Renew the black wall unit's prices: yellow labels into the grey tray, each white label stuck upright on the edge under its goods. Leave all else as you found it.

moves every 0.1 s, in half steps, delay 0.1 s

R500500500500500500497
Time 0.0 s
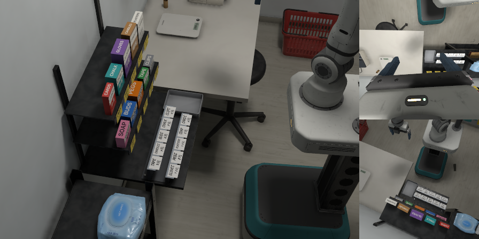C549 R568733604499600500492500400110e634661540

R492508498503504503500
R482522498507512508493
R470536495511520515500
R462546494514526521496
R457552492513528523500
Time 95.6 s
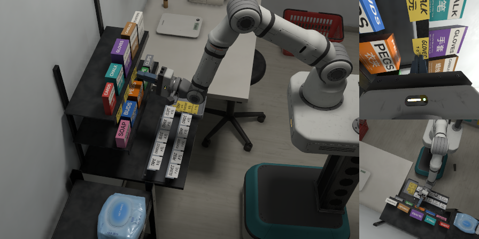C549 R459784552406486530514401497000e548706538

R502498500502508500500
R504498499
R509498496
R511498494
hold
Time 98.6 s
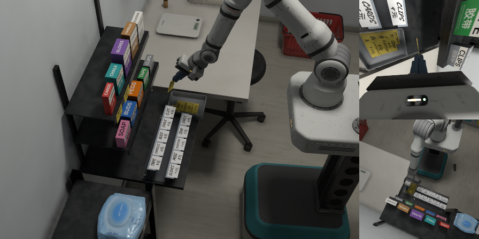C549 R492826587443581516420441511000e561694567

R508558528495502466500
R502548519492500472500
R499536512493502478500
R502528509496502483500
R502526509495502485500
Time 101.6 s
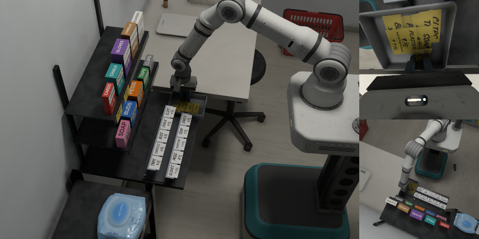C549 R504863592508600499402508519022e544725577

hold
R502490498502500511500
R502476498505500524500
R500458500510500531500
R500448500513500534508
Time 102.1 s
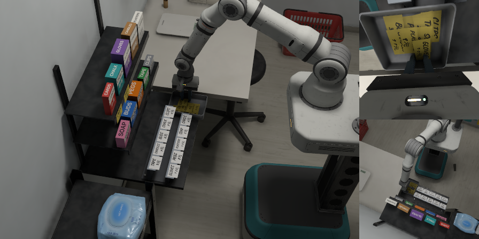C549 R504861592500600500402500519022e546721576

R499450496512500529500
R500458492509500525500
R500462492505500522514
R499454487507500524500
R497442479510500531504
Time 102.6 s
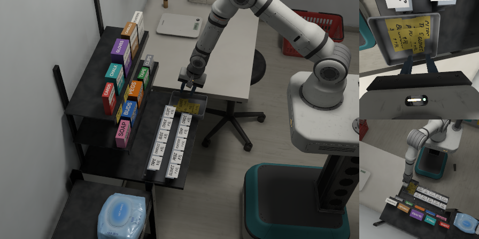C549 R505849591475596510405474518037e553707573

R490436469509500535500
R486434460504498538504
R480432453500496539500
R477430446500496537500
R473428439502498537500
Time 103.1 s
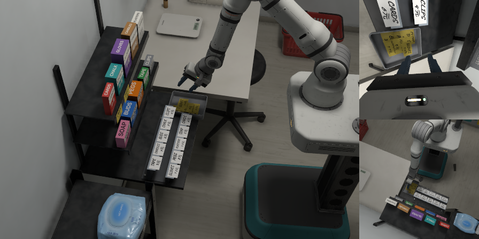C549 R502833582447584514418445515045e560695566

R468428431504498538503
R463426426506498538500
R462426422506500538500
R460426420506500538500
R459428417506500536500
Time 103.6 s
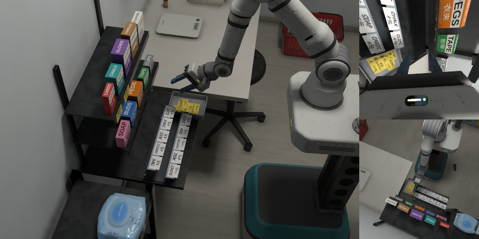C549 R493813565422560516441420511048e563688553

R457430419507498534500
R457430419506498536500
R457430419506500538500
R455430418506500538500
R452434422508500537500
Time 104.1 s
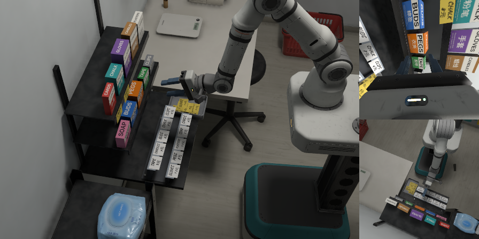C549 R483795543407531518470405506048e563688536

R450438430508500539500
R444458449506500538500
R437478470506500536500
R441494491506500530500
R450500503503498521500
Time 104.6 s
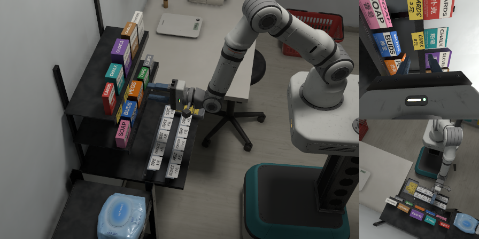C549 R468782528402498520502400500048e557696524

R465502509503498513500
R478502505503500507500
R489500502
R496500501500500502500
hold
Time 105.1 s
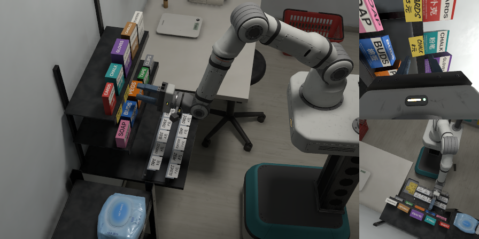C549 R460782528403486519514401497048e551704525

hold
hold
R485498505
R467500509
R461500512
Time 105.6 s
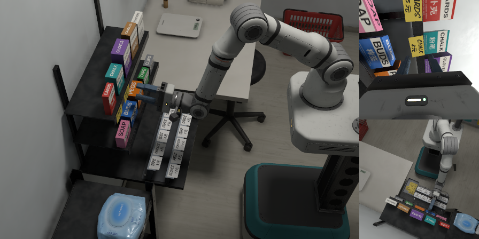C549 R459782529403485519515401497048e550705526

R465498509
R479494503
R489492502
R498492500
R504492499
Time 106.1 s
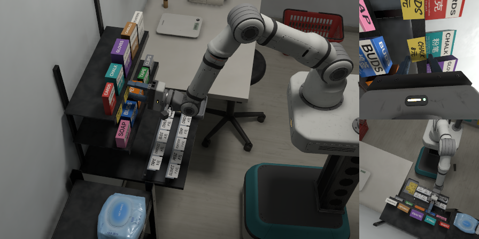C549 R451781530403485519514401497048e548707528

R511492498
R515494499500500500490
R515494499
R511496498500500500479
R506500499
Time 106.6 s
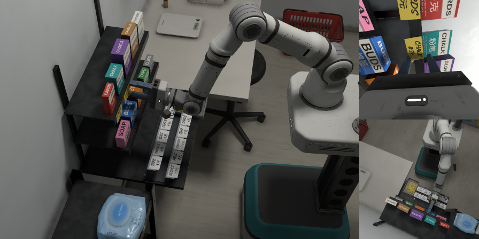C549 R454780530403486519514401497039e550705527

R502506498500500500484
R500510500
R498512500
R498514500
R500514500500500500486
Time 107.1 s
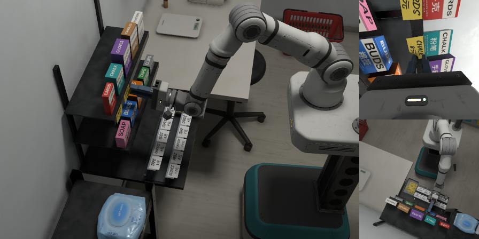C549 R454781530403486519514401498014e549706527

R500510500
R498506502
hold
hold
R498502500498504500500
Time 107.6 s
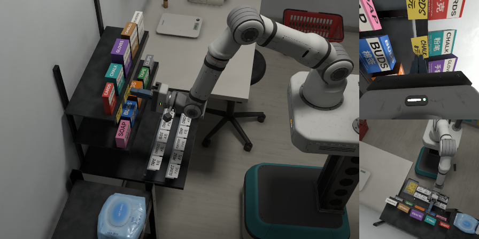C549 R454784530403485519514401497000e548708527

R498502500498510500500
R498502500496518499500
R500502500496522499500
R500502498496520501500
R500500498498516502500
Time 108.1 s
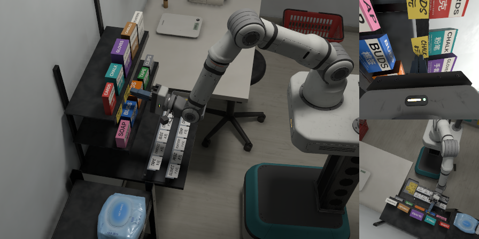C549 R454784530406485530514401495000e548709523

R500500498
R503500497
R507500495496500499500
R510500494
hold
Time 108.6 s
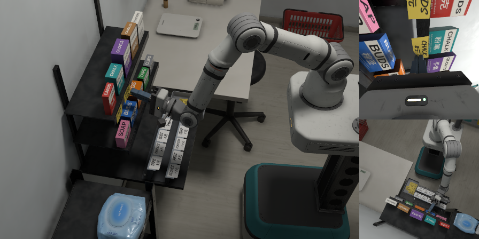C549 R455784530408485537513401494000e549710520

R502500498
hold
hold
R505500497
R510500494
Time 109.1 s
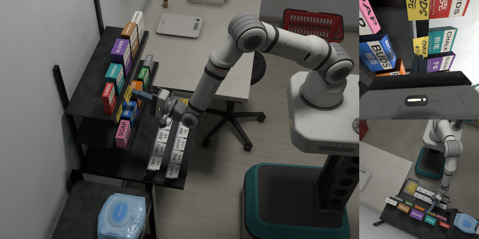C549 R456784529408486537513401495000e549709519

R514500491500498500500
R518498492500496500500
R522500495498496491500
R527502500494498482500
R536506512489500475500
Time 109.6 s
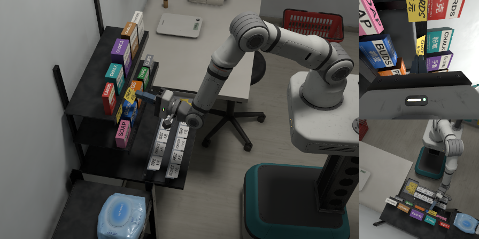C549 R460784527407488535511401496000e551707518

R544516524488500469500
R547526539487498464500
R548534550487496464500
R550542560487494464500
R550548568487494464500
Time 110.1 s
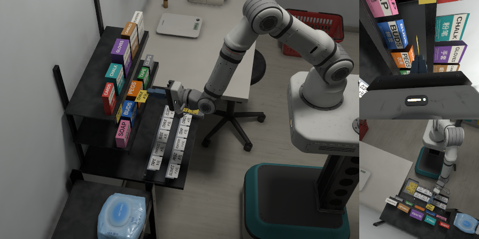C549 R471789534407517533484402506000e559694524

R551552575487494464500
R550556581489494465500
R549558583491494465500
R547560584491494467500
R545560584491496467500
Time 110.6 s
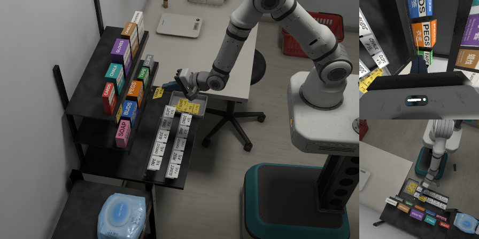C549 R484803554416548525454412513000e563687541

R543562583491496467500
R540564580491494465500
R538564576492494463500
R533562571494496462500
R529562562496500462500
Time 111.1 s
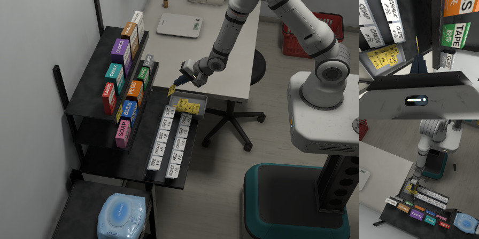C549 R494820575434573516429432517000e563689559

R523560552498502463500
R519558545500502463500
R513552536497498467500
R508548528493498468500
R507548526493498468500
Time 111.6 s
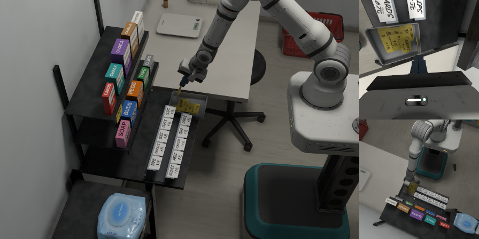C549 R500835588461591513411459518000e559697569

R503550521491498467500
R501542515490498473500
R498530508490498481500
R498516502492498488500
R498508500
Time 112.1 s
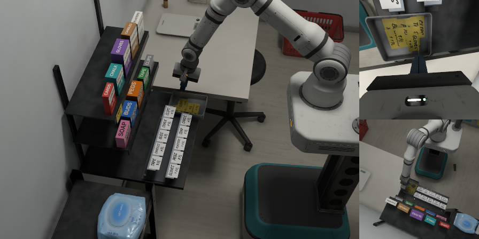C549 R500846593485599505403484518000e552708574

hold
R500500500500500500500
hold
R500500500
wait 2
R504522499500502498500
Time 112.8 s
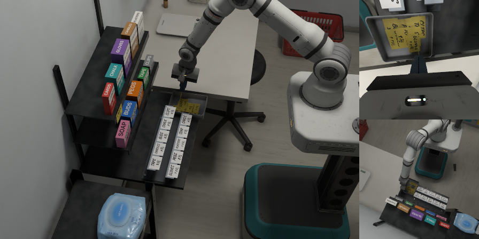C549 R500848593488599503403487518000e551710575

R511544496498504498500
R524544493499502496500
R537528492499500494500
R541518491498500491500
R536520494498500489500
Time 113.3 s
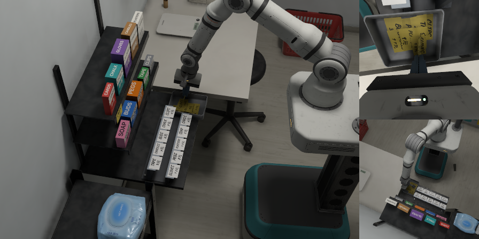C549 R505855592491600503402491520000e549714576

R526524495496500483500
R517524498495500476500
R506524499496500481500
R502522500499500487522
R504514499
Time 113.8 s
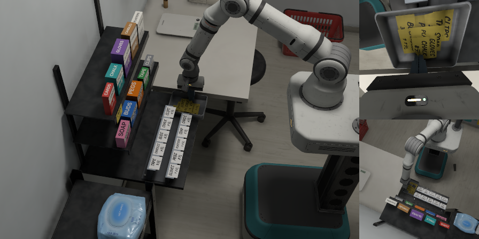C549 R510861591506600499402506520000e546720577

R507512497
R511512498
R509506498
hold
hold
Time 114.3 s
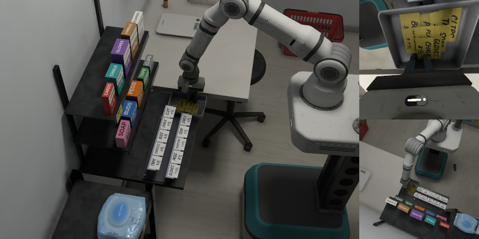C549 R512862590508600499402508520022e546721577

R502496498502500511500
R502482498505500522500
R502462500510500531500
R500446498513502534508
R500440492513500536500
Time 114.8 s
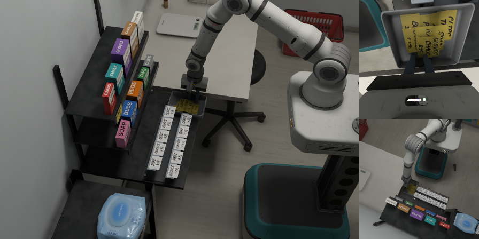C549 R512859590494600503402494520022e549715576

R499438485513500536515
R495436478511500535500
R489434467509498535508
R482434453506496536500
R476434443502496537504
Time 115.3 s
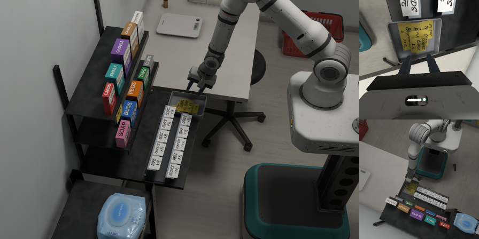C549 R511842586463592513409461517041e557699570

R470432434502498539500
R463430424502498539500
R461430418504498536500
R457432415505498534500
R455434414505498534500
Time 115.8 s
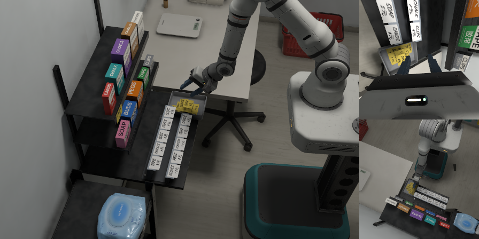C549 R503824568434574514427433514045e562690556

R453438414505498534503
R454440412505500532500
R454440410504500529500
R454440410504500528500
R454442412506498528500
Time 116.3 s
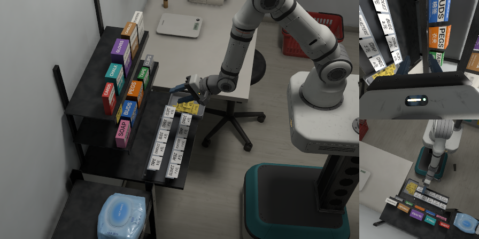C549 R492808545416552517449414510048e563687537

R452444412506498530500
R450444411506500530500
R450444413505500532500
R450444413505500532500
R445446414507500532500
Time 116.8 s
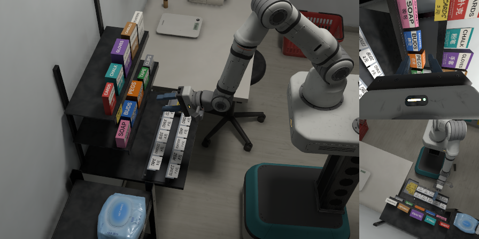C549 R479792522405527519474404505048e564690521

R442448420507500534500
R435466443506498536500
R431484468506498536500
R439498491506500528500
R454500502504500519500
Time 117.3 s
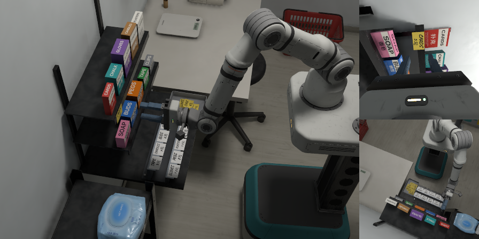C549 R463782505402496519504400499048e557701510

R472500506502498511500
R482500506
R489500504500500502500
hold
R500502500
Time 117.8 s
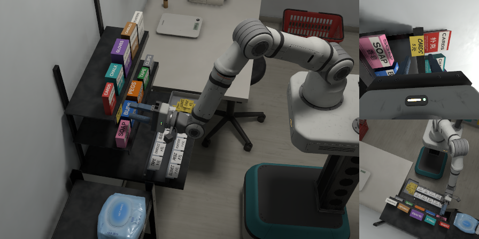C549 R455782505403486519514401498048e552709511

hold
hold
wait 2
R485498501
R469498503
R462498506
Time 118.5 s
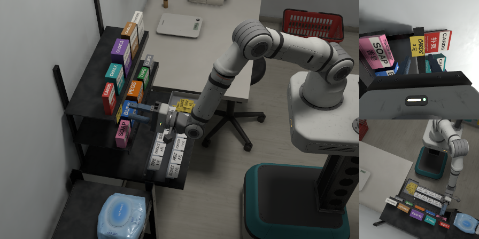C549 R454782505403486519514401498048e552709511

R466498507
R476494505
R487492503
R500492500
R506492499
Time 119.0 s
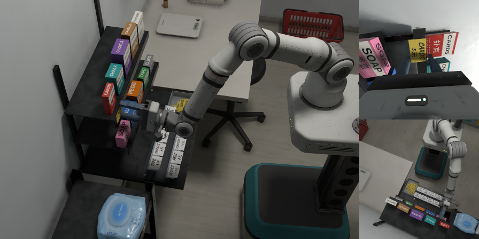C549 R447781507403486519514401498048e550711513

R511494498
R513492497502500500489
R515492497
R511494498500500502479
R506502499
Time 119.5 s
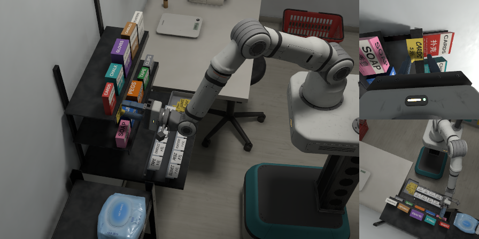C549 R449780506403486519514401497038e551709513

R502508500500500500484
R500510500
R498510502
R498514502
R500514500500500500486
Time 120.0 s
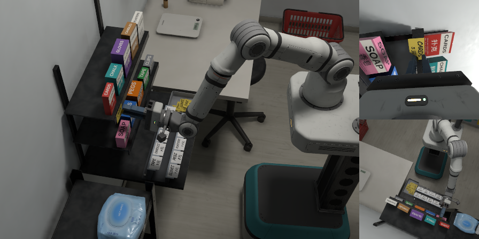C549 R450782506403485519514401497014e550710512

R500512500
R498506500
hold
hold
R498500500502504498500
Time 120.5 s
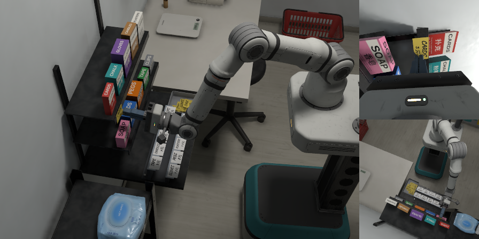C549 R450784506403485519515401498000e549712512

R498500500502510498500
R500500500502518498500
R500500500502524500500
R500500500504522501500
R500500500504516499500
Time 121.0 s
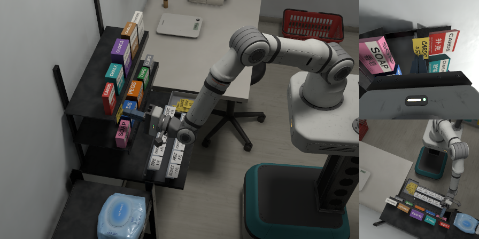C549 R450784506406486530514401497000e550714508

R502500500502508498500
R504500499
R507500497
R510500494
R507500495
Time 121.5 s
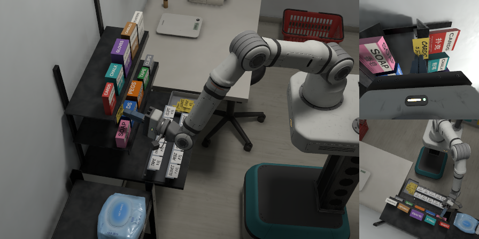C549 R451784505408485537514401496000e550715506

R503500497502500498500
hold
hold
R505498497
R510498494
